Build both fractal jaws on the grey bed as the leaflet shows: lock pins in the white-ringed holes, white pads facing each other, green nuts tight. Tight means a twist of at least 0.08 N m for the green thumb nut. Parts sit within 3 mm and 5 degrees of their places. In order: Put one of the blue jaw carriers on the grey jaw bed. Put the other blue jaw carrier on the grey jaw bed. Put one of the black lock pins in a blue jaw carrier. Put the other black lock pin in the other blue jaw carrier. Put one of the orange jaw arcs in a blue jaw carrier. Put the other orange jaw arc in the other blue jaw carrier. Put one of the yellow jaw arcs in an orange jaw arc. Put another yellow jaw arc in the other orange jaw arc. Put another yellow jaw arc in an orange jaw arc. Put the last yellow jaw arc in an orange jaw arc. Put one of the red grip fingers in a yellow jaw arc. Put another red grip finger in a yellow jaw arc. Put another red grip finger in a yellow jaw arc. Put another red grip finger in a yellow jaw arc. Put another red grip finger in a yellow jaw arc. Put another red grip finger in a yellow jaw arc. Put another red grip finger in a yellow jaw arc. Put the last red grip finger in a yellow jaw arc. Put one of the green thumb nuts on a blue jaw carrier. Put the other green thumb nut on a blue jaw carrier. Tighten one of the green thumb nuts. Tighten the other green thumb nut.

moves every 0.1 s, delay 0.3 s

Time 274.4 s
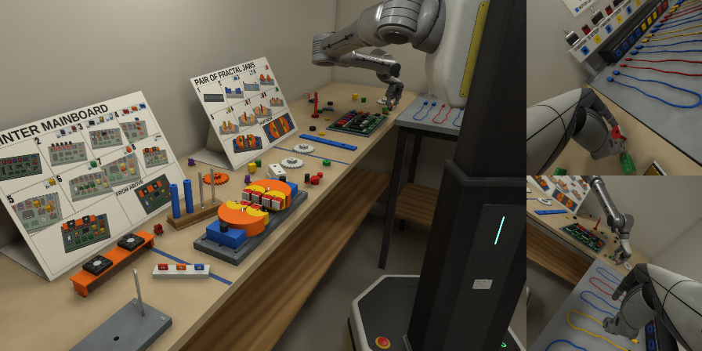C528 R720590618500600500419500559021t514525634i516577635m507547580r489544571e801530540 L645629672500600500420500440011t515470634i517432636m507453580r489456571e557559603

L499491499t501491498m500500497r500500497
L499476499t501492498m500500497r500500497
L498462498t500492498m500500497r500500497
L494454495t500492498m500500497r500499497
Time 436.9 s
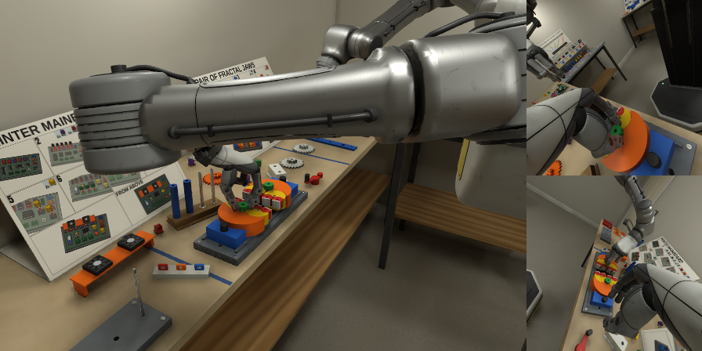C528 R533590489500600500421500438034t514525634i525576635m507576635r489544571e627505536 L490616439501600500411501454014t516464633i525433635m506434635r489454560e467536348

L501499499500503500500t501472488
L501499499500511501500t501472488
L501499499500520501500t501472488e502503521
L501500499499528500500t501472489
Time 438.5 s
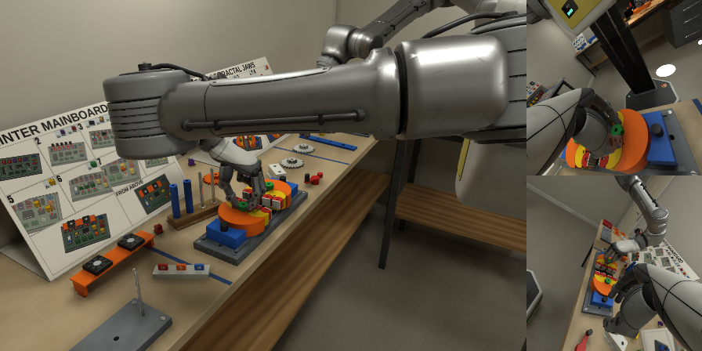C528 R533590489500600500421500438034t514525634i525576635m507576635r489544571e627505536 L490615440501600501402501517013t516464633i526432635m505438634r489454560e469539363

L499500496500501500500t499473489i497519493m500506497
Lt499473489
Lt498473489
R504499504 L500501496t498482494i498513496m500504498
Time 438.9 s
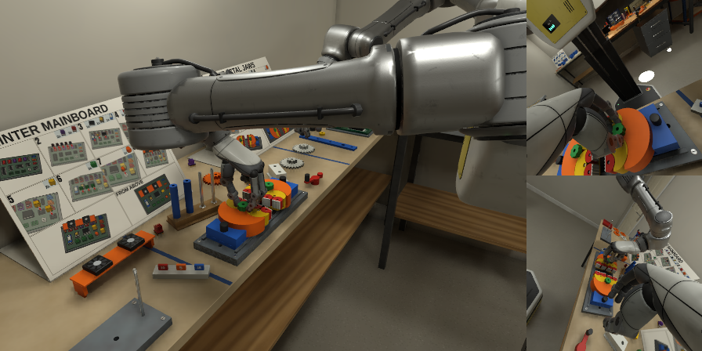C528 R533590489500600500421500438034t514525634i525576635m507576635r489544571e627505536 L491615440500600500407500536012t516463633i526431635m506440633r489454560e471539370

R513499519 Lt500496499i500503500m500501500
R521499532 Lt500501500i500499500m500499500
R523499533
R518499525 Li500499500m500498500
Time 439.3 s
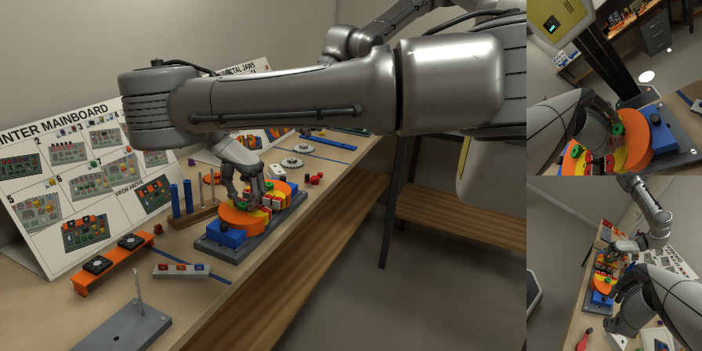C528 R534590490500600500421500438034t514525634i525576635m507576635r489544571e628505536 L491615440501600500407500536012t516464633i526432635m506440633r489454560e471539370

R509499513 Lt500500499i500499500
L499500496t500502500i500496500m501494501
L499498496t499507500i500493499m501486501r500502504
L500495496t498509501i500494500m502483502r500503507
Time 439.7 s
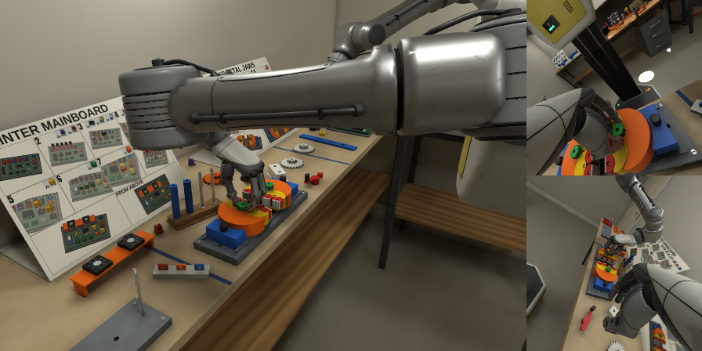C528 R542590503499600500421499438034t514525634i525576635m507576635r489544571e639503534 L491615440500600500407500536016t516466633i526430636m505439633r489454560e471539370

L501488498t499507500i500498500m501490501r500503507
L504484503500499500500t500502500m500498501r500501506
R501499499 L513486515500496500500r500500504e503492514
L523490527500493500500e507496524
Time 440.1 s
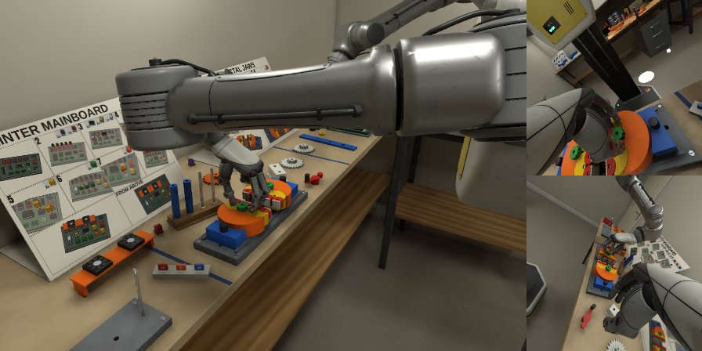C528 R542590503500600500421500438034t514525634i525576635m507576635r489544571e639503534 L490614439500600500407500536034t515474634i526423635m507424635r489456565e471538369

L531494535500490500500t500499501e510500529
L532496537500489500500r500500501
L530498533501490500500
L524498527501492500500
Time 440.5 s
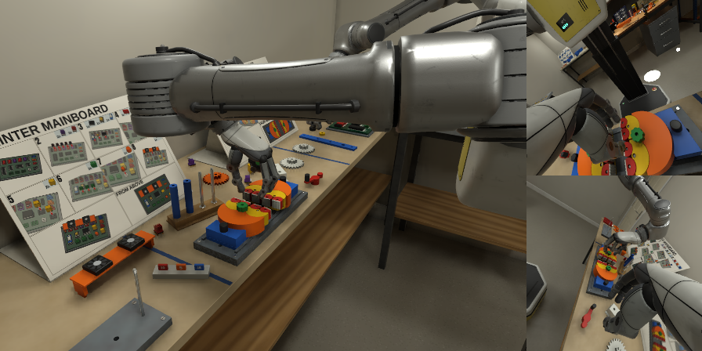C528 R542590504500600500421500438034t514525634i525576635m507576635r489544571e640503534 L497609447500600500405500530034t514475634i526424635m506424635r489457570e472535374

L518498520501494500500
L513498514501496500500e507500514
L509499509501497500500
L507499506501498500500
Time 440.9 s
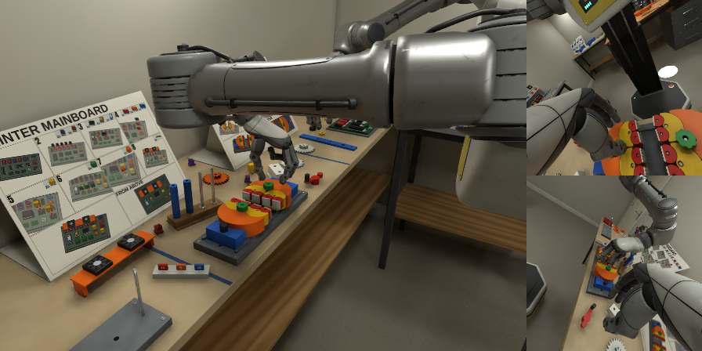C528 R542590504500600500421500438034t514525634i525576635m507576635r489544571e640503534 L508609461500600499401500517034t514474634i526424635m506424635r489457571e476537384

L505499504
L503499502501499500500
L502499501500499500500
L502499500
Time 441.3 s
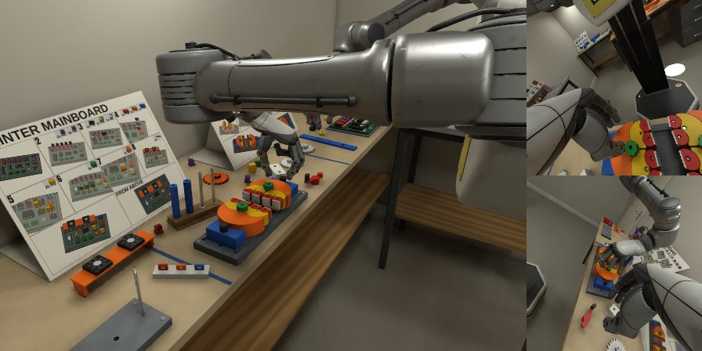C528 R542590504500600500421500438034t514525634i525576635m507576635r489544571e640503534 L512608465500600500401500513034t514474634i526424635m506424635r489457571e478536388

hold
hold
hold
hold
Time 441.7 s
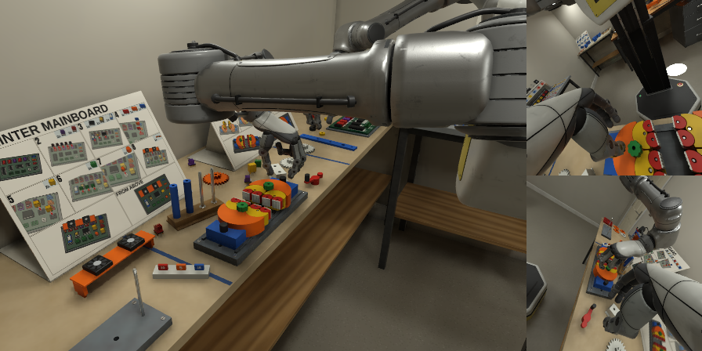C528 R542590504500600500421500438034t514525634i525576635m507576635r489544571e640503534 L513608466500600500401500512034t514474634i526424635m506424635r489457571e479537389

hold
L500499498
L499499498
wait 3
Rt500498501i500503501m500498499
Rt498490502i498513502m499487491
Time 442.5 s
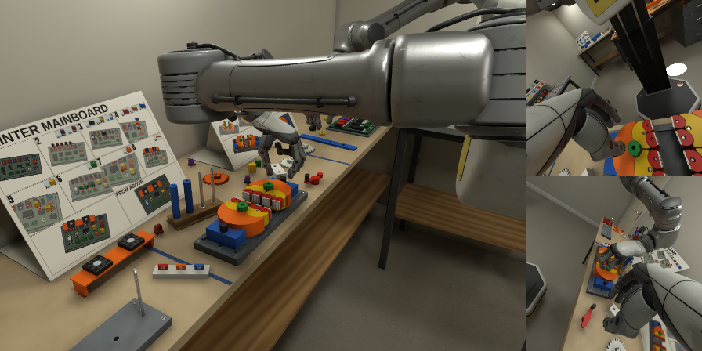C528 R542590504500600500421500438034t514525634i525576635m507576635r489544571e640503534 L512608466500600500401500512034t514474634i526424635m506424635r489457571e479537389

Rt496477501i496526501m498474471
Rt496471499i494528499m499476457
Rt496476497i494522497m500488464
Ri495511497m501497477
Rm501498492
Rm501500494
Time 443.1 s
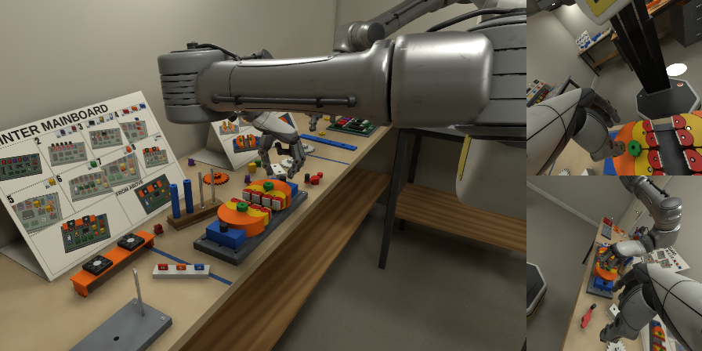C528 R542590504500600500421500438050t512509636i523596638m506554614r489544571e640503534 L512608466500600500401500512034t514474634i526424635m506424635r489457571e479537389

R500499498t500502500i499499500 L501499498
R495502489500492500500t501507501i499496501 L498489494500497500500
R487507477500481500500t502509501i500493501 L494475487500493500500
R481510469500474500500t502510501i500491501 L486472473501486500500e480479462
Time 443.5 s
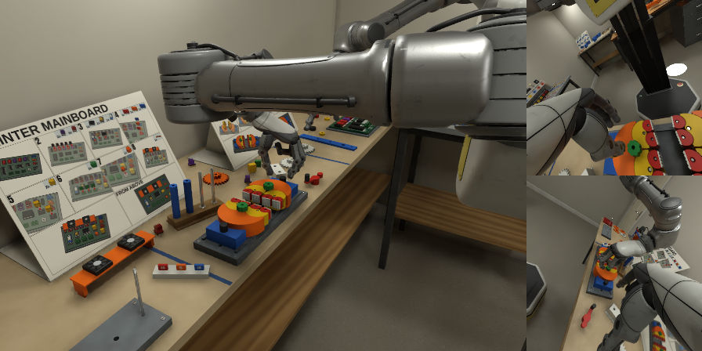C528 R542590504500600500421500438073t509490633i517612634m507546583r489544571e640503534 L512608466500600500401500512034t514474634i526424635m506424635r489457571e479537389

R479510467500471500500t502510500i500490500 L479480459501478500500e476481444
R479509466500471500500t502510500i500490500 L475486450500473500500e477485430
R480510466500471500500t502510500i500490500 L474489447500472499500e482484426
R481511467500471500500t502510500i500490500 L475490447500472499500
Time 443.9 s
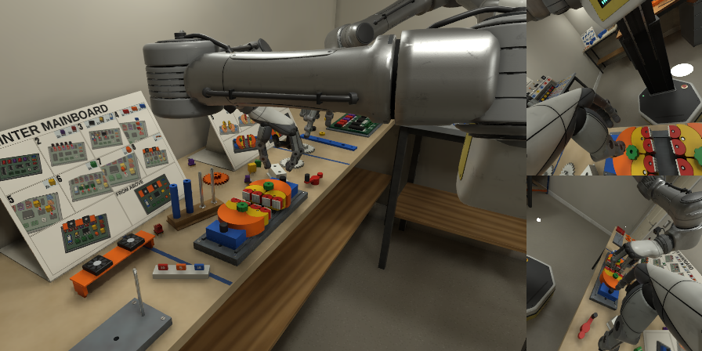C528 R538593496500600500437500422059t510500634i516604636m507547580r489544571e629506536 L510601461500600500400500502034t515474634i526424635m506424635r489457571e474531380

R481511468500471500500t502510500i500489500 L474490449500472499500
R480510468500472500500t502509500i500489500e444518488 L474490449500472499500e502484430
R480510468501472500500t501508500i500489500e442516484 L474491448500471500500e509480430
R480510468501471500500t501507500i500489500e444517480 L474490447499471500500e514480433
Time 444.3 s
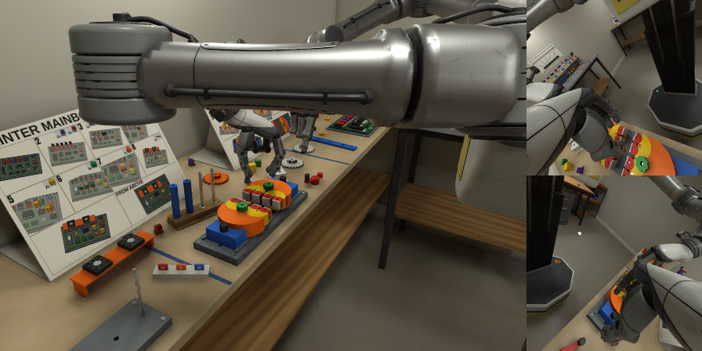C528 R529597483500600500476500403040t512513634i516591636m507547580r489544571e608513536 L499596440499600500407500462034t514474634i526424635m506424635r489457571e466523349

R481510467500471500500t501507500i500489500e445519476 L475490448500472499500e519482436
R481511468500472500500t501508500i500489500e447518473 L478491456500476500500
R480511468501472500500t501510500i500494500e448518468 L483494465500481500500
R481511469501472500500t500501500i500496499e451517465 L490496479499488500500
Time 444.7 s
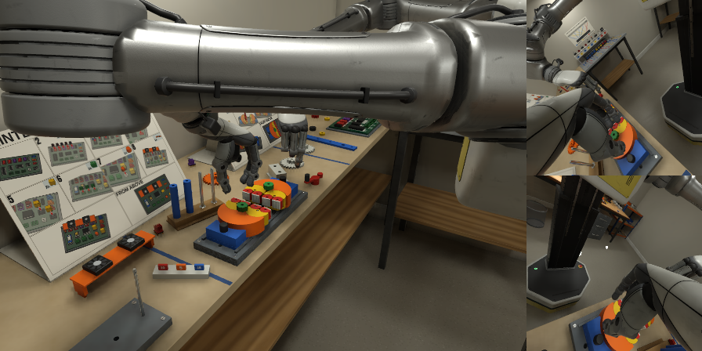C528 R520602470500600500517500402022t514523634i516577636m507547580r489544571e585520530 L488592419500600500431500428034t515474634i526424635m506424635r489457571e470515319

R482512470500472500500t501509497i502487496m500500498r500500498e454517462
R485513476500476501500t500501500i500499500m499500500r500499500e462514465
R489513482500483501500t500502501m500500501e473513472
R494510488501489501500t500500502r500500501e482509480 L502498501
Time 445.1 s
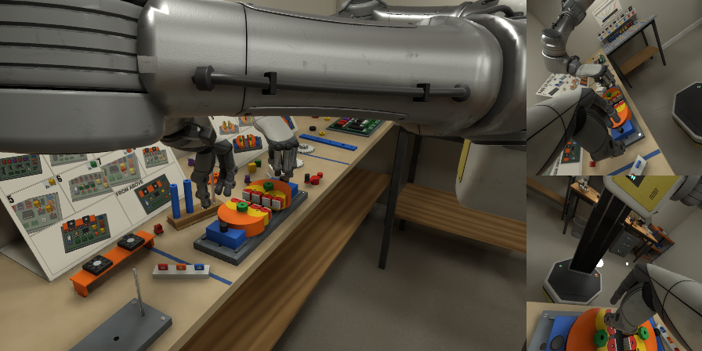C528 R512607456500600500556500417008t516532634i517567636m507547580r489544571e564528517 L480590403500600500454500411034t514474634i526424635m506424635r489457571e477510300

R498509493501494500500t500506498i501494498m500500499r500501499e488508486
R500508497500497500500t500501500i500501500m500499500r500501500
R500505500
R501504501500500501500i499504501r500500501
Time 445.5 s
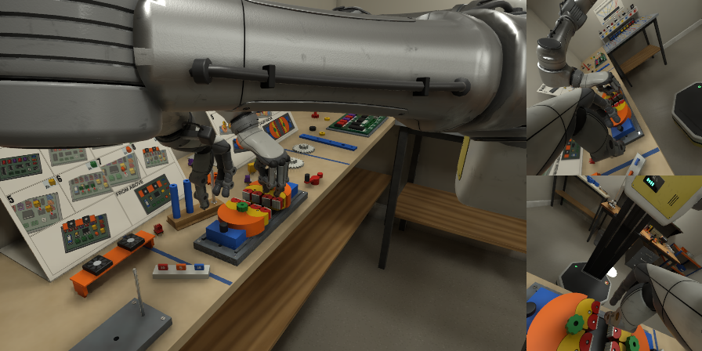C528 R506612448500600500576500435005t516535635i517565635m507547581r489543571e553532505 L479590403500600500455500411034t514474634i526424635m506424635r489457571e477509300

hold
R502501500
hold
hold
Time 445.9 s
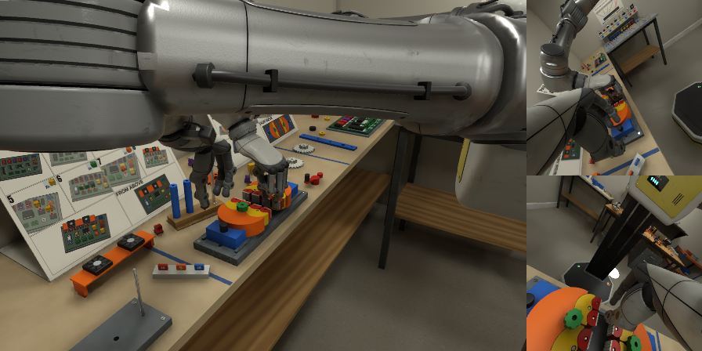C528 R506615447500600500578500437004t516536635i517565635m507547581r489544571e551535504 L479590403500600500455500411034t514474634i526424635m506424635r489457571e477509300

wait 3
R501499501 L502499501
R502499502 L503499502
hold
hold
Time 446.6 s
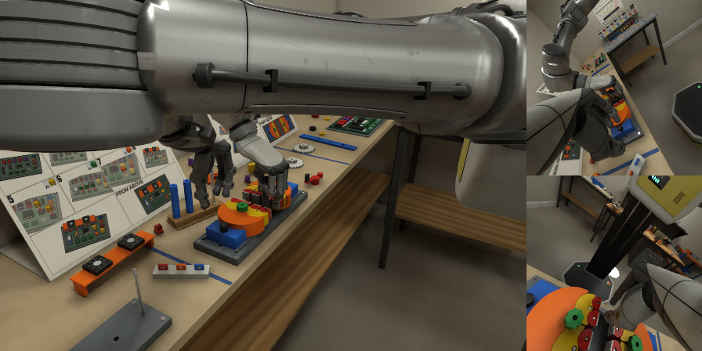C528 R506616447500600500578500437004t516535635i517565635m507547581r489544572e551535504 L479590403500600500455500411034t514474634i526424635m506424635r489457571e477509300

hold
R501504501
R500508501
R501509501
R501507501
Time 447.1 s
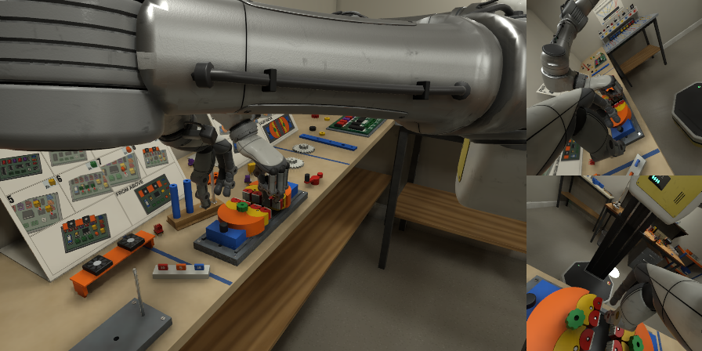C528 R506615447500600500578500437004t516535635i517565635m507547581r489544572e552535504 L480590404500600500455500411034t514474634i526424635m506424635r489457571e477510300

R502503502
R502500502
R502499502
hold
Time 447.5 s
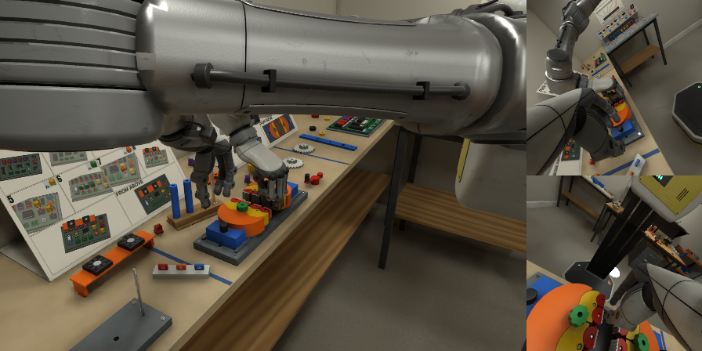C528 R506619448500600500578500437004t516535635i517565635m507547581r489544572e552537504 L480590404500600500455500411034t514474634i526424635m506424635r489457571e477510300

hold
R501499501
hold
hold
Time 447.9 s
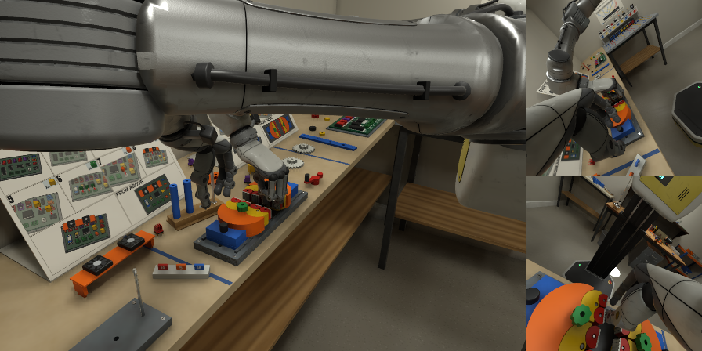C528 R506619448500600500578500437004t516535635i517565635m507547581r489544572e552537504 L480590404500600500455500411034t514474634i526424635m506424635r489457571e477510300

R502499499
R502499498
R501498498
R500495499
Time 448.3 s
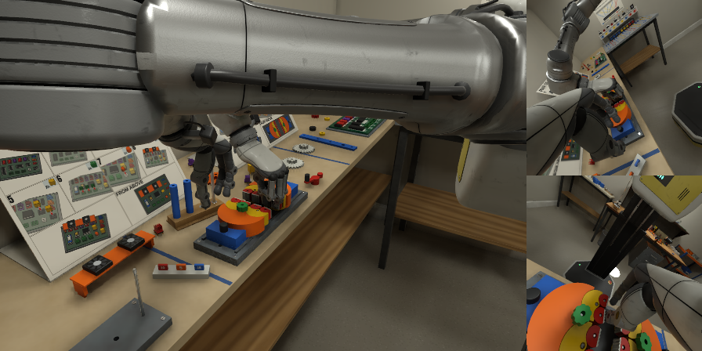C528 R506619448500600500578500437004t516535635i517565635m507547581r489544572e552537504 L480590404500600500455500411034t515474634i526424635m506424635r489457571e477510300

R501490500
R502488500
R502491500e498493499
hold
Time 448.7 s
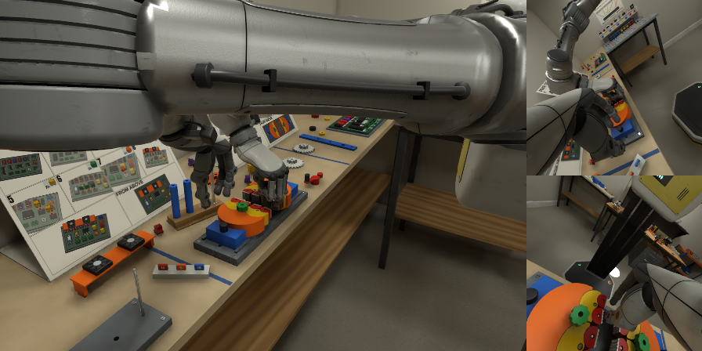C528 R506619448500600500578500437004t516535635i517565635m507547581r489544572e552537504 L480590404500600500455500411034t514474634i526424635m506424635r489457571e477510300

hold
hold
hold
R500499501500498500500
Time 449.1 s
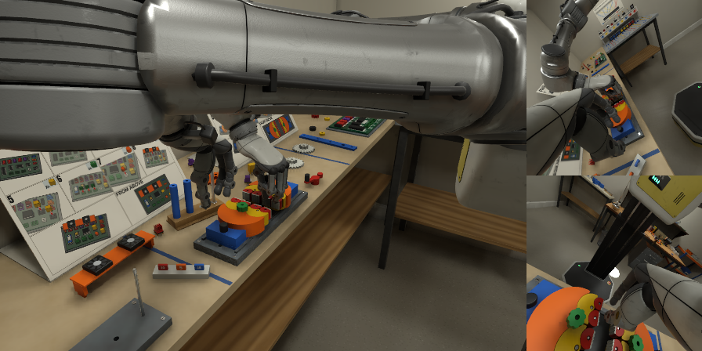C528 R506615448500600500578500437004t516535635i517565635m507547581r489544572e552534504 L480590404500600500455500411034t514474634i526424635m506424635r489457571e477510300

R498499502500497500500
R497499503500496500500
R498500502500497500500
R500500502500498500500
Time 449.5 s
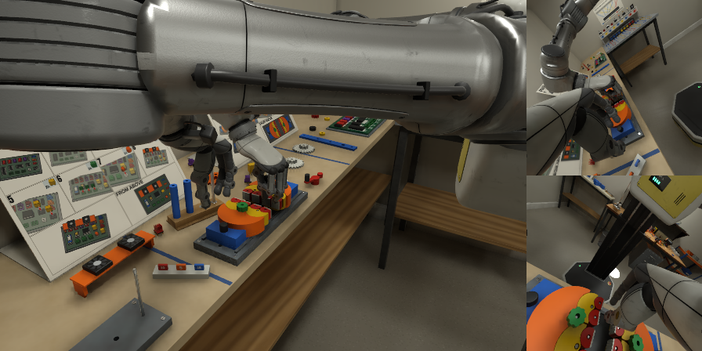C528 R505615448500600500579500439004t516535635i517565635m507547581r489544572e551534504 L480590404500600500455500411034t514474634i526424635m506424635r489457571e477510300

R501499501
R501499501500499500500
hold
hold
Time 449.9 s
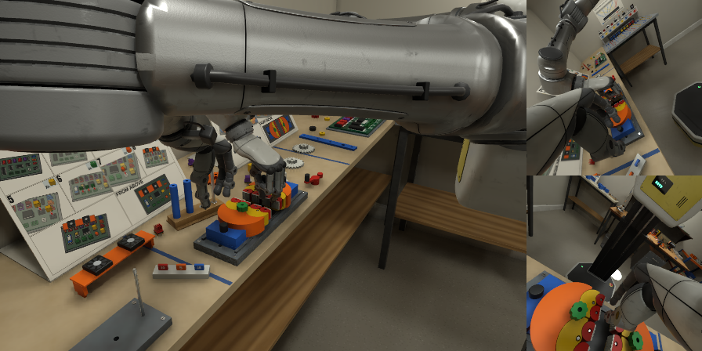C528 R504616449500600500581500442004t516535635i517565635m507547581r489544572e550535502 L480590404500600500455500411034t514474634i526424635m506424635r489457571e477510300

hold
R501503500
R501507500
R501509501
R501507501
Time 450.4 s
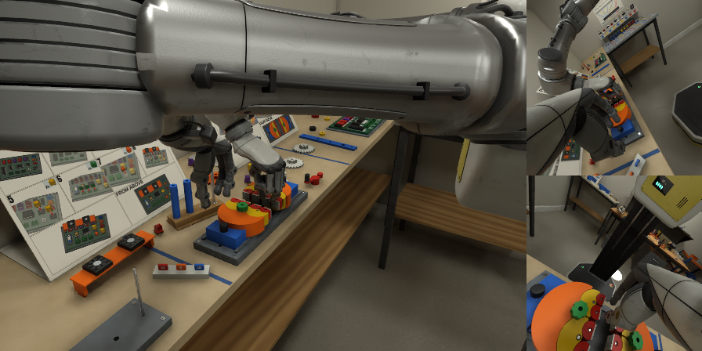C528 R504616449501600500582500442004t516535635i517565635m507547581r489544572e550535502 L480590404500600500455500411034t514474634i526424635m506424635r489457571e477510300

R501504502
R502500502
R502499502
R502499502
